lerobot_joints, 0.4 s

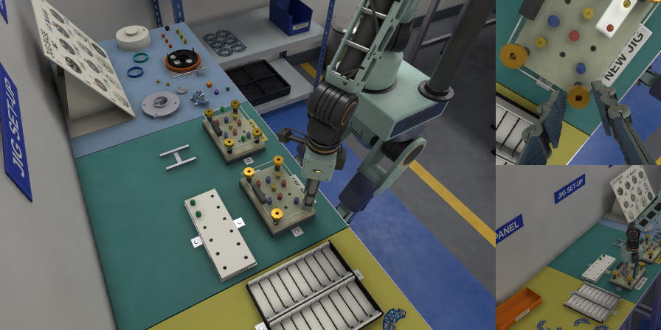R joints -47 25 -19 124 14 33 61, 367 197 87, 0 -1 -100, -68 -73 0, 37. Torso joints 352. Base. Camera 724 527 756, -32 -56 -77, -87 49 0
{"j1.pos": -47.4, "j2.pos": 24.6, "j3.pos": -19.2, "j4.pos": 124.2, "j5.pos": 13.6, "j6.pos": 33.3, "j7.pos": 61.3, "grip.pos": 27, "t1.pos": 352.4, "forward.pos": 0.0, "left.pos": 0.0, "turn_left.pos": 0.0}

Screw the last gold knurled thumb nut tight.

{"j1.pos": -37.4, "j2.pos": 23.7, "j3.pos": -7.9, "j4.pos": 124.1, "j5.pos": 5.5, "j6.pos": 32.7, "j7.pos": 18.3, "grip.pos": 27, "t1.pos": 352.8, "forward.pos": -0.1, "left.pos": -0.1, "turn_left.pos": 0.0}
